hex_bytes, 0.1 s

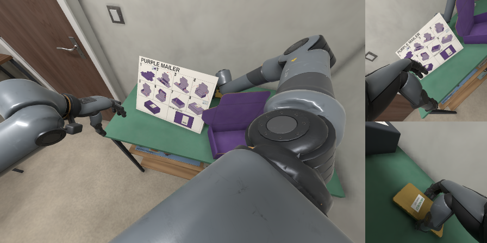R 203 620 674, 1 100 0, 10 -1 99, 73, tips 16 3 123, 28 92 125, 6 92 124, -13 40 67. L -246 386 267, -1 100 0, -42 0 -91, 74, tips 17 -1 124, 28 -92 125, 6 -92 125, -17 -92 121. Base. Head -35 55. Camera 635, 0 82 57, 100 0 0

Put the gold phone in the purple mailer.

8008008008008008006C87FF82C7F98007EB8028007F28018008007F3800800800800800800391800800800800800800800800800800800800800800800800800
